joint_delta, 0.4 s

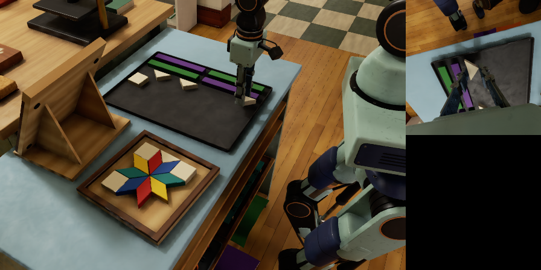R joints 29 32 4 135 -10 13 -1, 334 -141 53, 0 0 -100, 25 97 0, 31. Torso joints 405. Base. Camera 253 678 689, 17 -70 -70, -97 -23 0

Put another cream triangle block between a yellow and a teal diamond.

R451467579433479637439496
